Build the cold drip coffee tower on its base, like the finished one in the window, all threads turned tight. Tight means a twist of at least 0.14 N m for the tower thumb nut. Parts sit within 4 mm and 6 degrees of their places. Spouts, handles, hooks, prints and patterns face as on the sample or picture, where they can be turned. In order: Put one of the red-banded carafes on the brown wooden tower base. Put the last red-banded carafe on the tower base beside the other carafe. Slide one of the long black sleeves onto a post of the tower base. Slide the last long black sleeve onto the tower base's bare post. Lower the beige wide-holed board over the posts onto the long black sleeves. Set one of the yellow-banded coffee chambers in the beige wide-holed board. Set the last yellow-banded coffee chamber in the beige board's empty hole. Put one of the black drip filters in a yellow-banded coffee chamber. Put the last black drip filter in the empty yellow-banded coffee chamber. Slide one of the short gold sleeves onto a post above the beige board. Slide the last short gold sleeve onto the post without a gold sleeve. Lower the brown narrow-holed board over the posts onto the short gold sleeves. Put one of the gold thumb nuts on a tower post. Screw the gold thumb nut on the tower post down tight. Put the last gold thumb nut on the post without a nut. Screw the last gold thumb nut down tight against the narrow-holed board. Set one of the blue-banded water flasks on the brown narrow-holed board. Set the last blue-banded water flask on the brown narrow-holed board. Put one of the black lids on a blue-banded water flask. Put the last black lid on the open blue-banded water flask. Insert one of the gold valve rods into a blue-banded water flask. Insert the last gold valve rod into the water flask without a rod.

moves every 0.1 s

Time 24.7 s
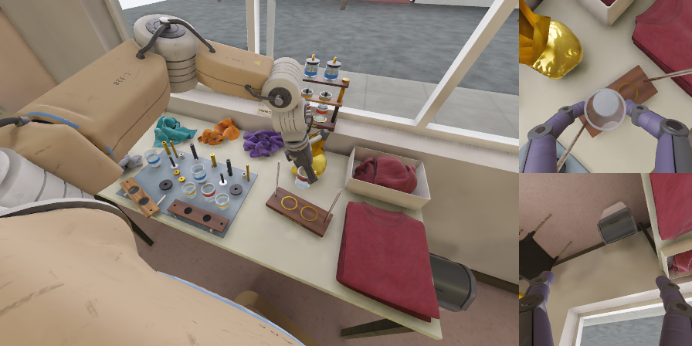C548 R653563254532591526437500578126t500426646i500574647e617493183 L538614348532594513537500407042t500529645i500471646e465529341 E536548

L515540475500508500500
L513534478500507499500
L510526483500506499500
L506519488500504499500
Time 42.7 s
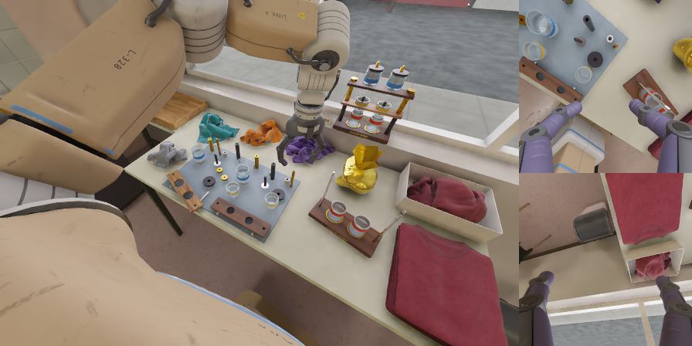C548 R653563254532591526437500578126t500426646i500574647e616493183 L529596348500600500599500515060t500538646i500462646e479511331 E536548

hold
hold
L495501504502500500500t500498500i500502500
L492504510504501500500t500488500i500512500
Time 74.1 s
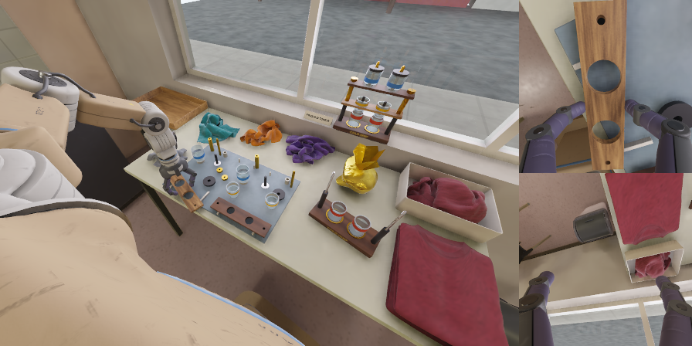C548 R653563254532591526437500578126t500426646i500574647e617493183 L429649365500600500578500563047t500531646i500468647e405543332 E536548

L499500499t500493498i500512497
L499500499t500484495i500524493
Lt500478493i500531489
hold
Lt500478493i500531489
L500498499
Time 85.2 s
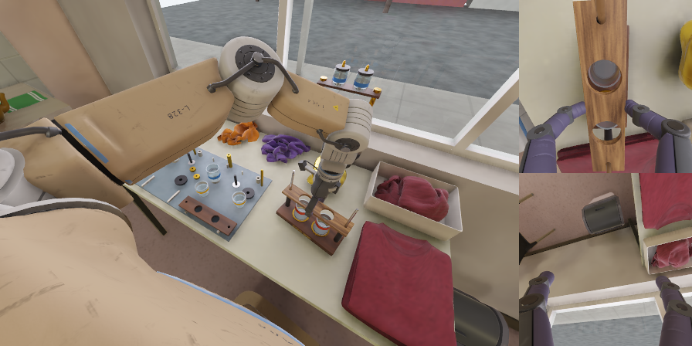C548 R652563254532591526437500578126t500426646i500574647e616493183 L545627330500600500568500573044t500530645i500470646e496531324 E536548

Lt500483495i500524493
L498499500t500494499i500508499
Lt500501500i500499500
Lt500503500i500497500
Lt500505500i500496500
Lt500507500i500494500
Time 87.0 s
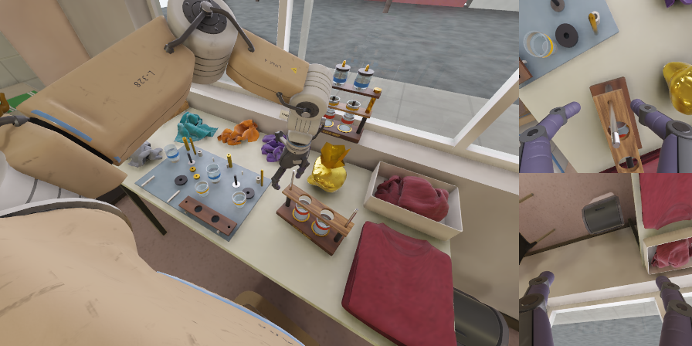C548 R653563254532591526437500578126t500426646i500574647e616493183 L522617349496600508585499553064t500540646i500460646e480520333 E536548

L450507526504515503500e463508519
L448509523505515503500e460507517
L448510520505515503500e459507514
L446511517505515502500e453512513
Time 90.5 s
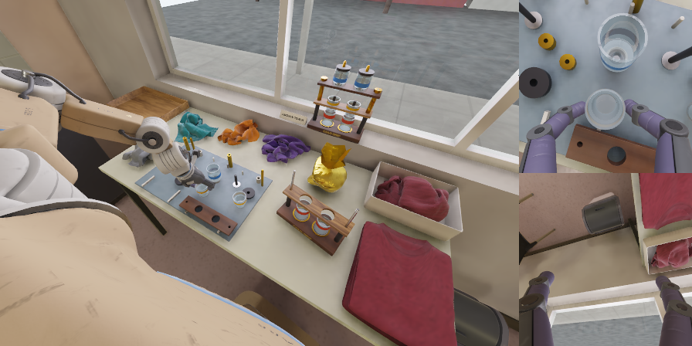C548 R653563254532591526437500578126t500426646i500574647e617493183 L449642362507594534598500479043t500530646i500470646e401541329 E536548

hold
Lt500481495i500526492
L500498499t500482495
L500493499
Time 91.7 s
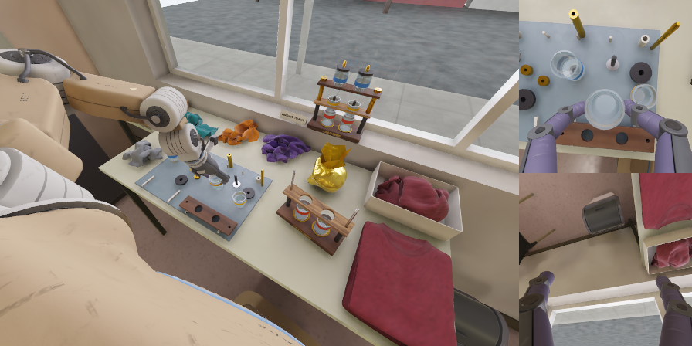C548 R653563254532591526437500578126t500426646i500574647e617493183 L469622354515594531590500456042t500529646i500470646e407536334 E536548

L551479480500518500500
L551480480500518500500
L551482480499519500500
L551482481499519500500
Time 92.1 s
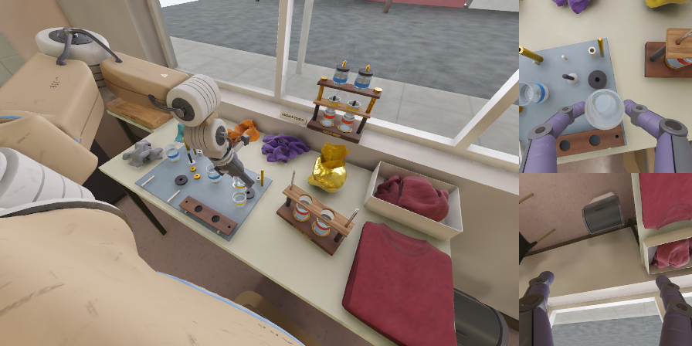C548 R653563254532591526437500578126t500426646i500574647e617493183 L490615346522594526575501434042t500529646i500470646e425531341 E536548

L552481481500518500500
L552481480500518499500e545486505
L551482480500518499500e544486501
L550482481500518499500e542487498
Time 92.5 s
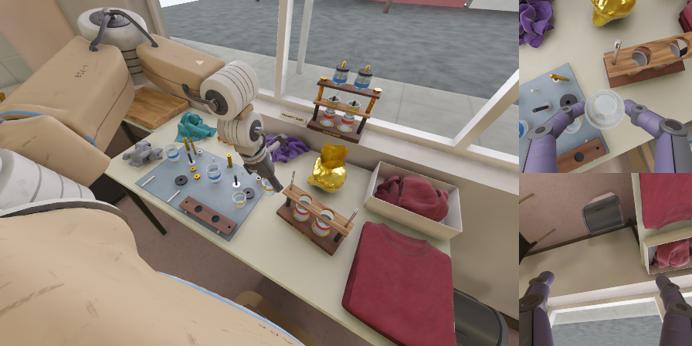C548 R653563254532591526437500578126t500426646i500574647e617493183 L512608338528594519555501417042t500529646i500470646e444525344 E536548

L551483481500518500500
L551488481500518500500
L552494481500519499500
L550503481500518499500
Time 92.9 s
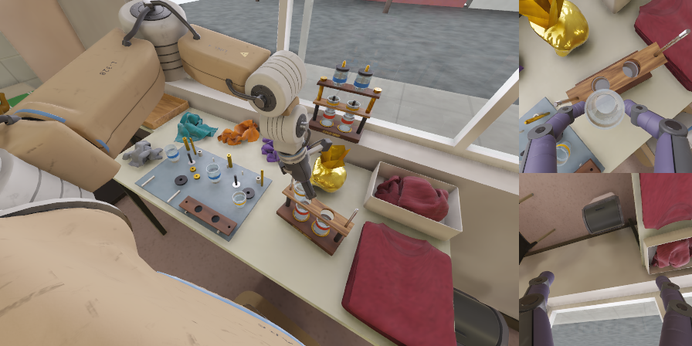C548 R653563254532591526437500578126t500426646i500574647e616493183 L534604330532594511532501405042t500529646i500470646e462522341 E536548

L546509483500517499500
L538512486500514499500
L529511489500511499500
L520508492500508499500
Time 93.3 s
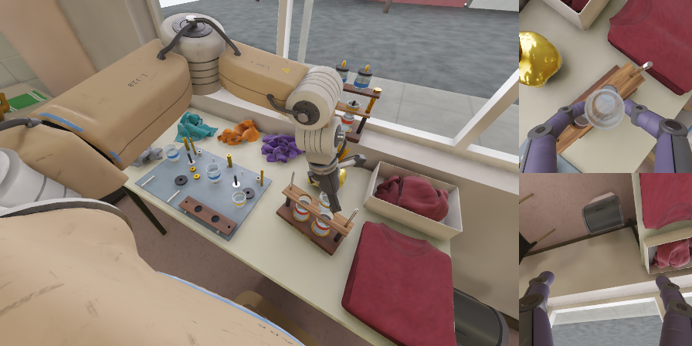C548 R653563254532591526437500578126t500426646i500574647e616493183 L549609324533594505513500401042t500529646i500470646e476526337 E536548

L512505495500505499500
L505502497
hold
hold
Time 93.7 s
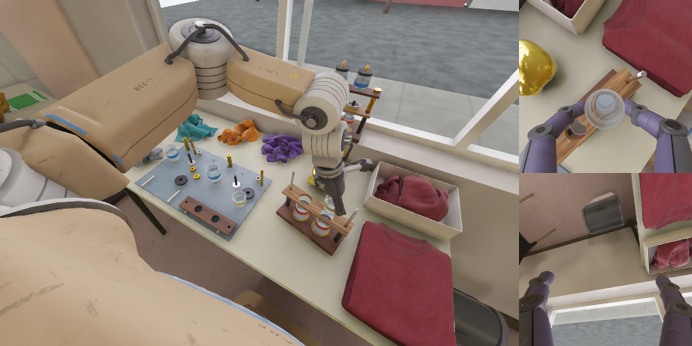C548 R653563254532591526437500578126t500426646i500574647e616493183 L552610323534594504510500401042t500529646i500470646e479527336 E536548

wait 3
L498499500
L497499501
hold
hold
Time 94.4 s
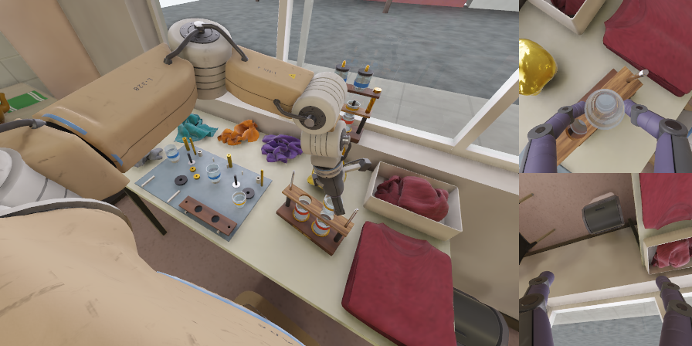C548 R653563254532591526437500578126t500426646i500574647e616493183 L552611324534594504510500401042t500529646i500470646e478527336 E536548

hold
L499502499
L499505499
L500508499
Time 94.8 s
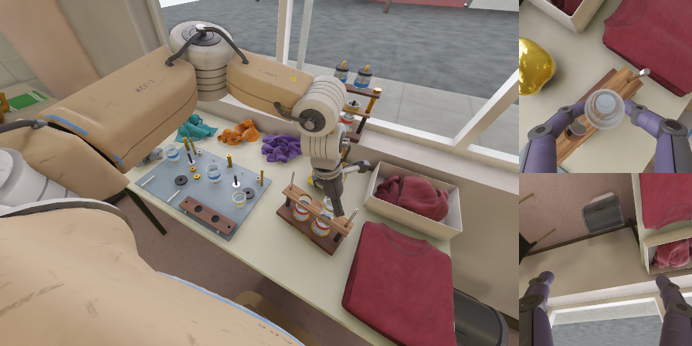C548 R653563254532591526437500578126t500426646i500574647e616493183 L552612323534594504510500401042t500529646i500470646e479528336 E536548

L500509499
L499510499
L498510500
L498513500
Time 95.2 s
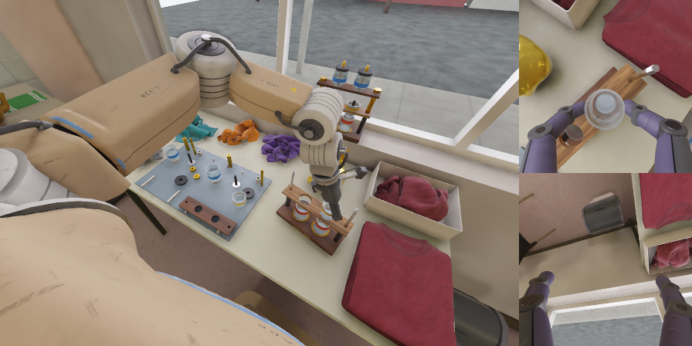C548 R653563254532591526437500578126t500426646i500574647e616493183 L552617323534594504510500401042t500529646i500470646e480531336 E536548

L499514500
L499513499
L498510499
L498506499
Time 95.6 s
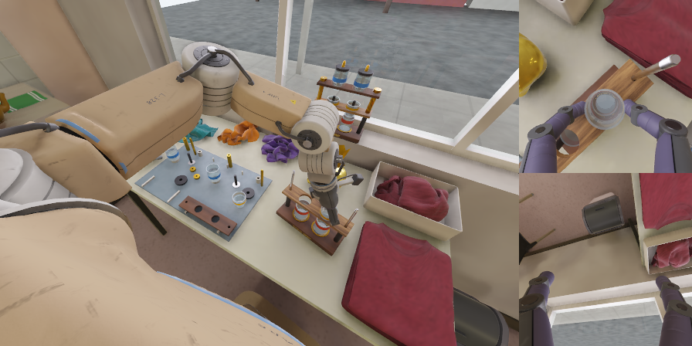C548 R653563254532591526437500578126t500426646i500574647e616493183 L552623323534594504510500401042t500529646i500470646e480535336 E536548

L499502500
L499500500
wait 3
Lt500491498i500514497
Lt500499500i500501500
Lt500502500i500498500
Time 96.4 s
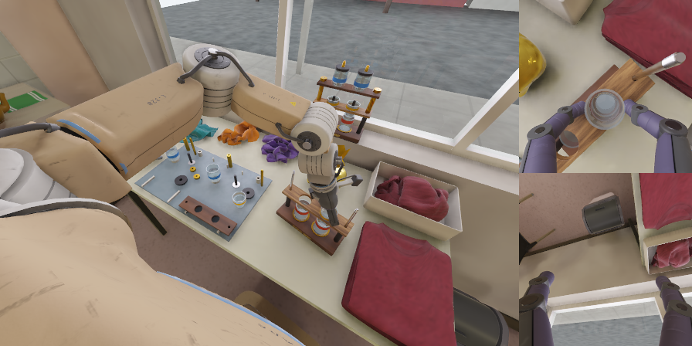C548 R653563254532591526437500578126t500426646i500574647e616493183 L552623323534594504510500401044t500530646i500469647e480536336 E536548

Lt500504500i500496500
Lt500508500i500493500
Lt500509500i500493500
Lt500508500i500493500
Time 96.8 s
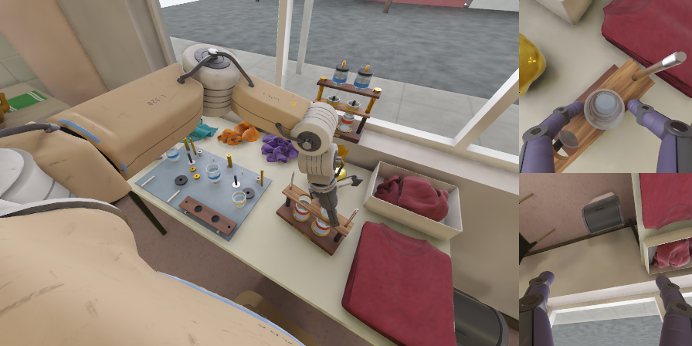C548 R653563254532591526437500578126t500426646i500574647e616493183 L552623323534594504510500401058t500538646i500463646e480536336 E536548

Lt500502500i500494500
L499495500t500499500
L498488500i500499500
L495478500500499501500i500503500
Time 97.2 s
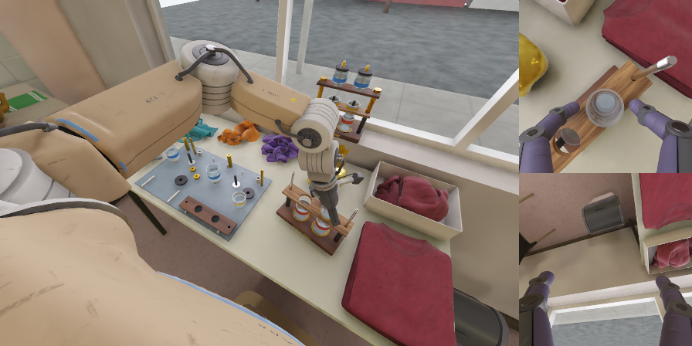C548 R653563254532591526437500578126t500426646i500574647e616493183 L552621323534594504510500401063t500538646i500459646e480534336 E536548

L489468502500497501500
L478463505500493501500t500502500i500501500
L464465510500488502500i500499500
L453476513499485503500
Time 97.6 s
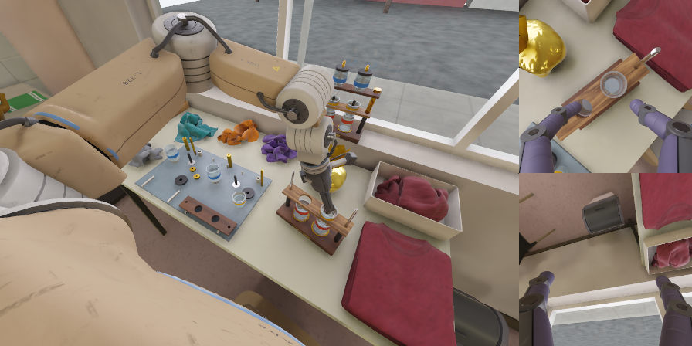C548 R653563254532591526437500578126t500426646i500574647e616493183 L541607326532595508522501403063t500540646i500461646e473526338 E536548

L446487515498483504500e463487510
L444502515498482504500e464496509
L445515514498482504500
L447525514498483504500
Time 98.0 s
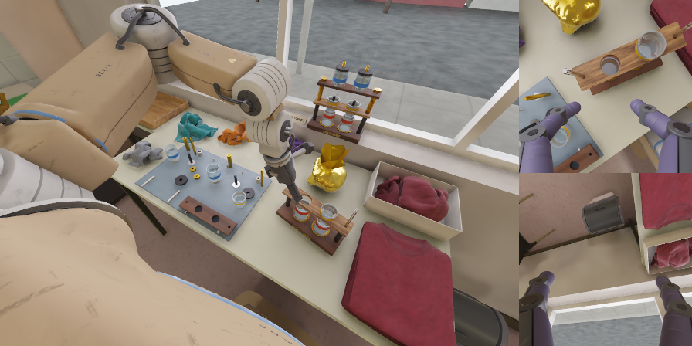C548 R653563254532591526437500578126t500426646i500574647e617493183 L519610333524596512546500411063t500540646i500460646e457524342 E536548

L450528514498484504500
L451529513498484504500
L450529513498483503500
L451528513498484503500
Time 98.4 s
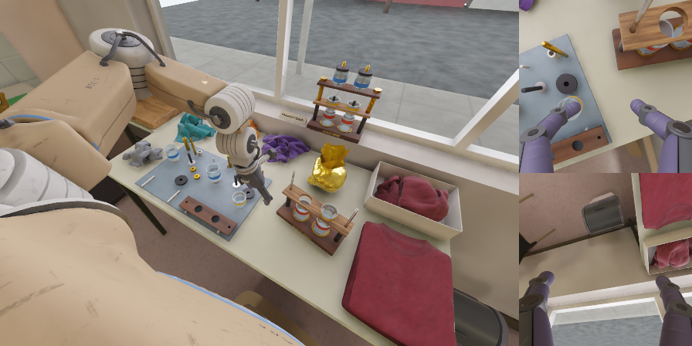C548 R653563254532591526437500578126t500426646i500574647e617493183 L498622339517598514566500425063t500540646i500460646e442532344 E536548

L454527512498485503500
L458524511498487502500
L465520509499489501500
L474514507499491501500
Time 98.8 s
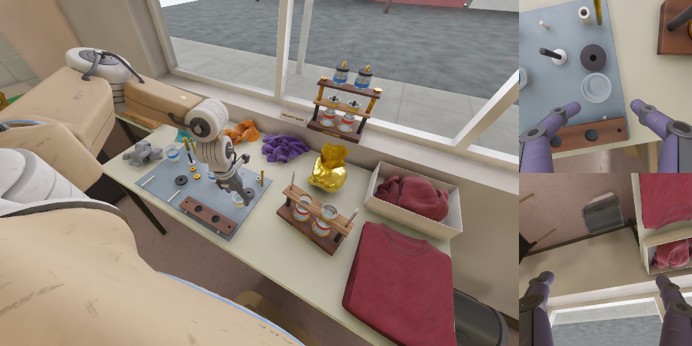C548 R653563254532591526437500578126t500426646i500574647e617493183 L483632343512598514578500437063t500540646i500460646e429538343 E536548

L482509505499494501500
L489505502500497501500e496500499
hold
L499499499
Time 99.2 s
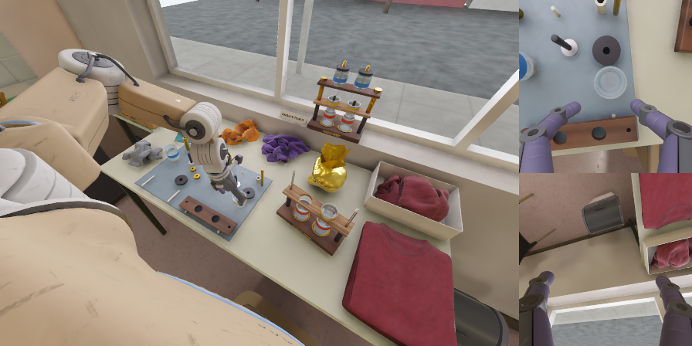C548 R653563254532591526437500578126t500426646i500574647e617493183 L479634344510598514581500441063t500540646i500460646e425539342 E536548

hold
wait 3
L501499499
L502499499
hold
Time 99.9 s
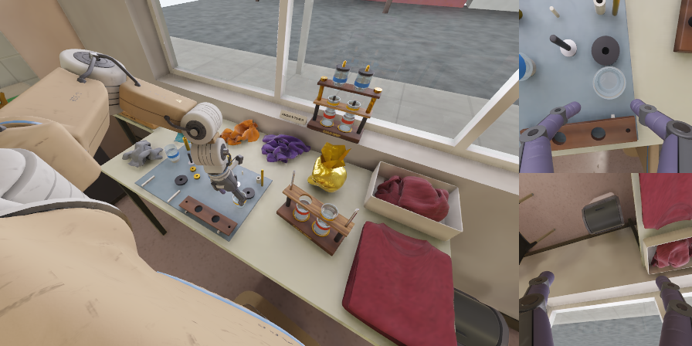C548 R653563254532591526437500578126t500426646i500574647e617493183 L479634344510598514581500441063t500540646i500460646e426539342 E536548

hold
hold
L502498502
L505498505
L509498508
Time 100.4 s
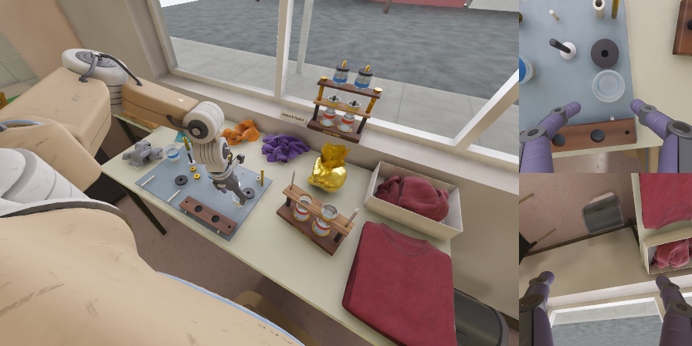C548 R653563254532591526437500578126t500426646i500574647e617493183 L480634346510598514581500441063t500540646i500460646e427539342 E536548

L510499509
L509499508
L506499505
L503498502
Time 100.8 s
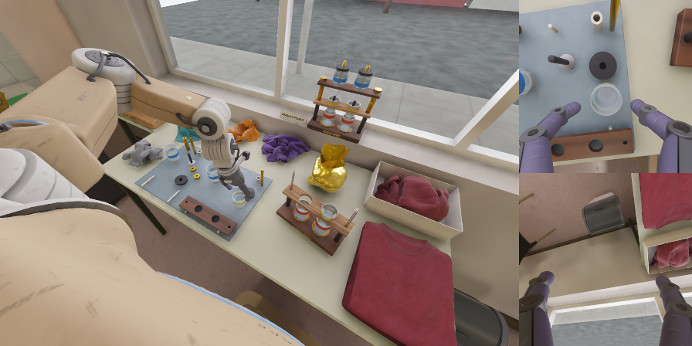C548 R653563254532591526437500578126t500426646i500574647e617493183 L484634349510598514581500441063t500540646i500460646e430539343 E536548

hold
hold
hold
hold
L499504499
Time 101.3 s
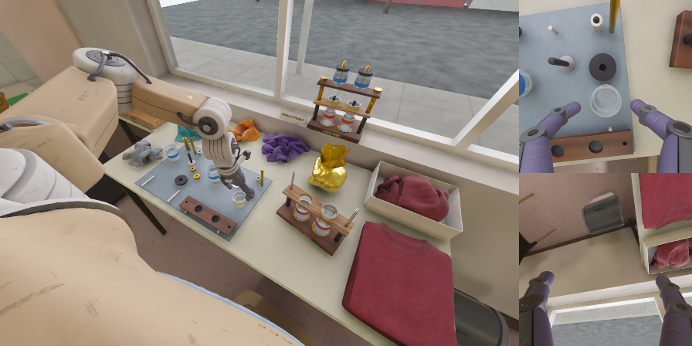C548 R653563254532591526437500578126t500426646i500574647e617493183 L484634349510598514581500441063t500540646i500460646e430539343 E536548

L499509499
L499513499
L500515499t500494500i500506500
L500513499t500488500i500512500
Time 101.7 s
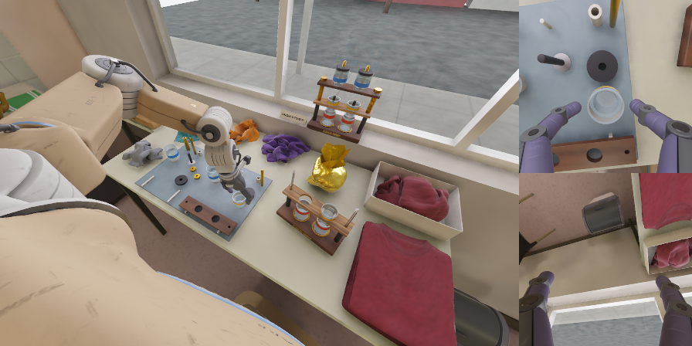C548 R653563254532591526437500578126t500426646i500574647e617493183 L484640349510598514581501441058t500537646i500463646e431542343 E536548

L500509499t500488500i500512500
L499504500t500498500i500503500
L499501500t500494498i500510498
Lt500487496i500520494
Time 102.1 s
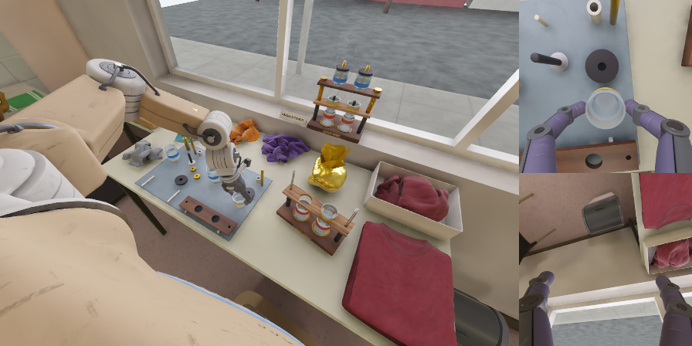C548 R653563254532591526437500578126t500426646i500574647e617493183 L484642349510598514581500441044t500531646i500470646e432543343 E536548

Lt500482495i500525492
hold
Lt500482495i500525492
L499498499
L500494499
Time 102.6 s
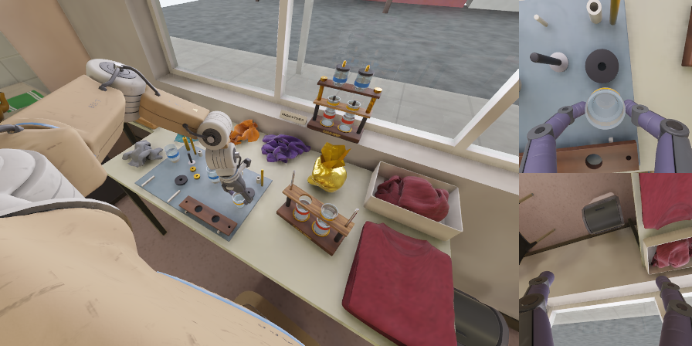C548 R653563254532591526437500578126t500426646i500574647e617493183 L484642349510598514581500441042t500529645i500471646e432543343 E536548

L501488498500499500500
L504479497
L508471496500498500500
L515464494500497500500
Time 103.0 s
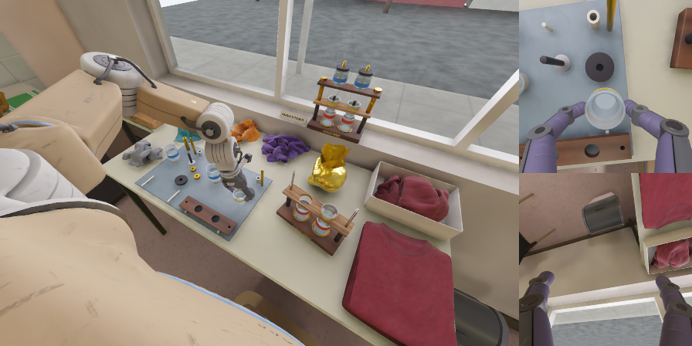C548 R653563254532591526437500578126t500426646i500574647e617493183 L486635348510598515581500442042t500529645i500471646e432540343 E536548

L522460491500495500500e523475504
L530458488500493500500e534471502
L537457487500492500500e544466499
L539458486499492501500e545462495
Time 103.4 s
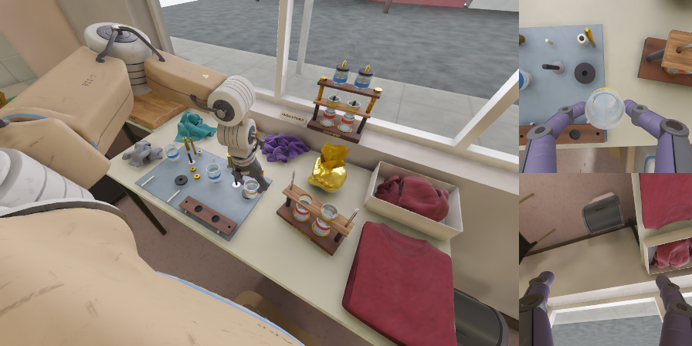C548 R653563254532591526437500578126t500426646i500574647e617493183 L498618344509598515586500450042t500529645i500471646e444528344 E536548

L539458487499491501500e546459489
L539458488500491500500e544458483
L540461490500491500500e540465481
L542468491500490500500e543472477
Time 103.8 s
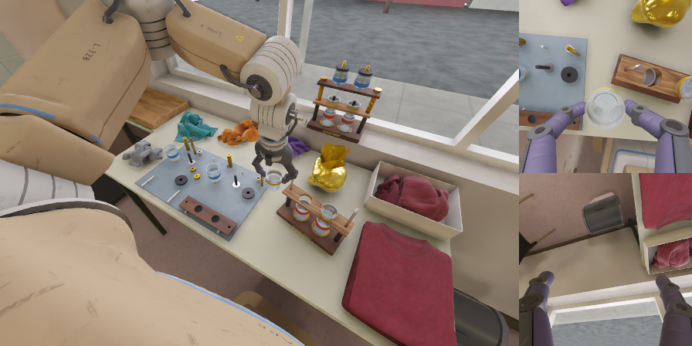C548 R653563254532591526437500578126t500426646i500574647e616493183 L515601339506598516592500461042t500529645i500471646e462511338 E536548

L543481492500490500500e546485477
L542500494500490500500e546502481
L537517495500492499500
L527526497500494499500
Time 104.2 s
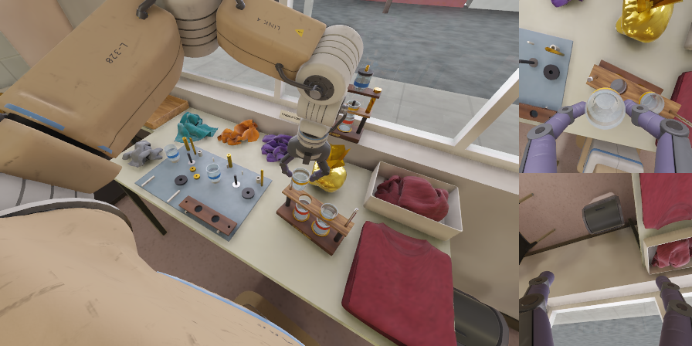C548 R653563254532591526437500578126t500426646i500574647e616493183 L532600337503599516597501475042t500529645i500471646e480510330 E536548

L517527499501496499500
L509522500
L505514499500499499500
L502506499
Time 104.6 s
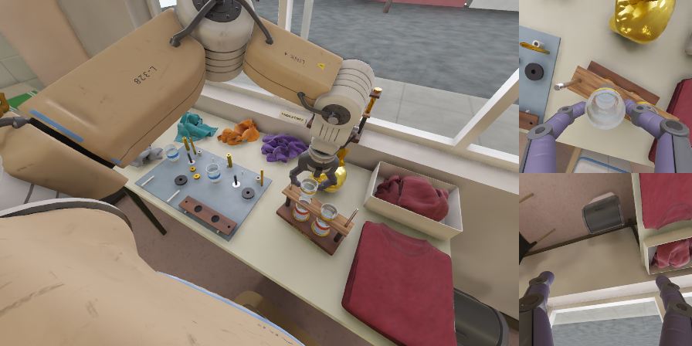C548 R653563254532591526437500578126t500426646i500574647e616493183 L538610336503599517598501478042t500529645i500471646e487517328 E536548

hold
L498499500
hold
hold
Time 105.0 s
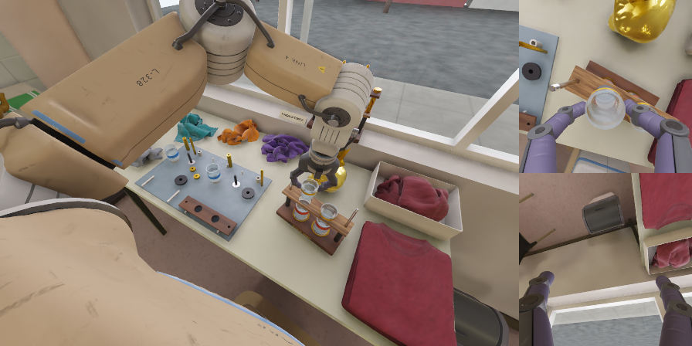C548 R653563254532591526437500578126t500426646i500574647e616493183 L538610336503599517598500479042t500529645i500471646e487517328 E536548

hold
L498499500
L497499500
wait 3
L499502500
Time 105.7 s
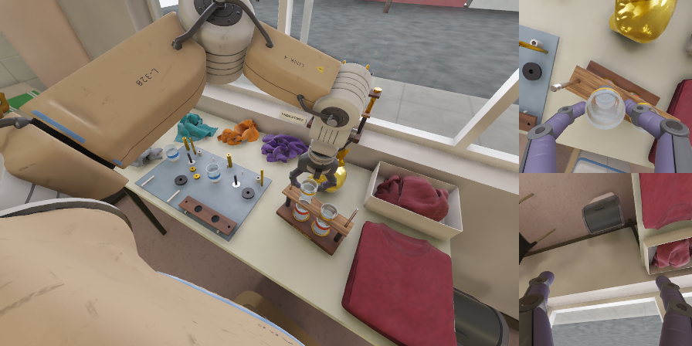C548 R653563254532591526437500578126t500426646i500574647e616493183 L538610336503599517598500479042t500529645i500471646e487517328 E536548

L499505500
L498508500
L498509500
L499510500
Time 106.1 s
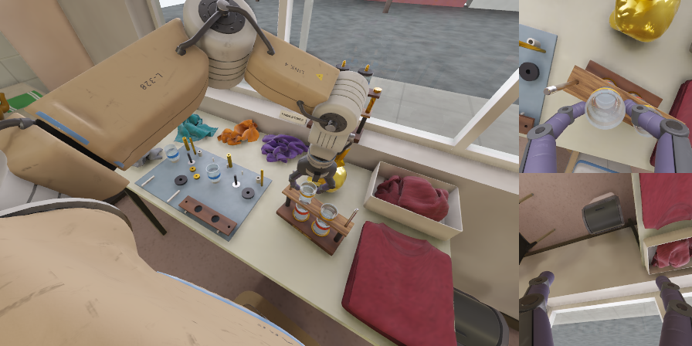C548 R653563254532591526437500578126t500426646i500574647e616493183 L538614337503599517598500479042t500529645i500471646e487520329 E536548

L499510499
L498512499
L498514500
L499513500
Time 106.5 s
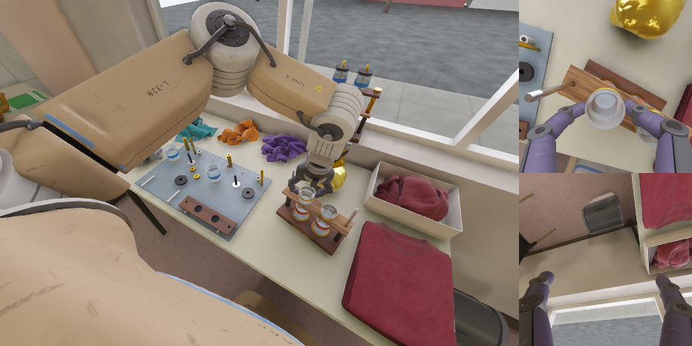C548 R653563254532591526437500578126t500426646i500574647e616493183 L538619337503599517598500479042t500529645i500471646e488524329 E536548

L499511499
L499506499
hold
L498499500
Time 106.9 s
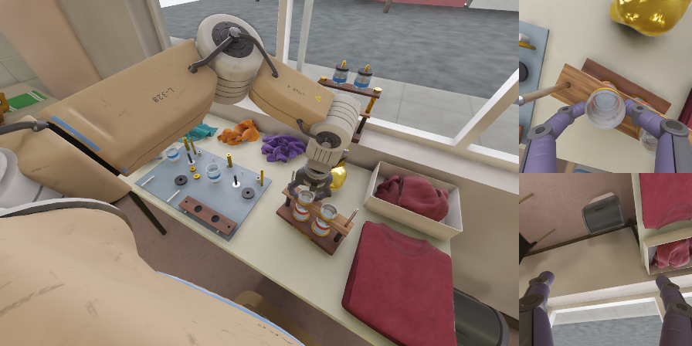C548 R653563254532591526437500578126t500426646i500574647e616493183 L538623337503599517598500479042t500529645i500471646e489526329 E536548

L498499500
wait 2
Lt500491498i500513497
Lt500501500i500501500
Lt500502500i500498500
Lt500504500i500496500
Lt500506500i500493500
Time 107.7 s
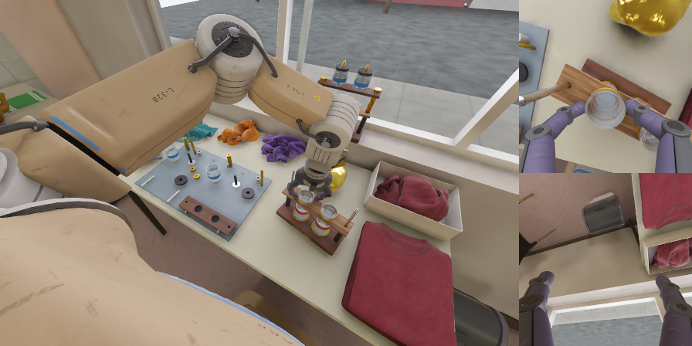C548 R653563254532591526437500578126t500426646i500574647e616493183 L538623337503599517598500479047t500532646i500468646e489526329 E536548

Lt500507500
Lt500504500
hold
L499495499
